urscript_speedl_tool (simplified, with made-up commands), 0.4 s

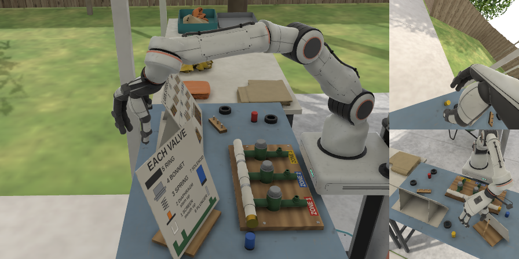R -179 573 960, 1 100 0, -70 1 71, 68, tips 21 22 177, 34 111 178, 9 111 178, -14 57 94, -30 56 85. Base. Camera 1723, -1 51 86, 100 1 0

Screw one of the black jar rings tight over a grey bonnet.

speedl(in_tool([-0.032, 0.115, 0.154, -0.01, 0.01, 0.95]), a=5)
rq_move(128)
set_thumb([0.000, 0.000, 0.000])
set_index([0.000, 0.000, 0.000])
set_middle([0.000, 0.000, 0.000])
set_ring([0.000, 0.000, 0.000])
set_little([0.000, 0.000, 0.000])
set_base([0.000, 0.000, 0.000])
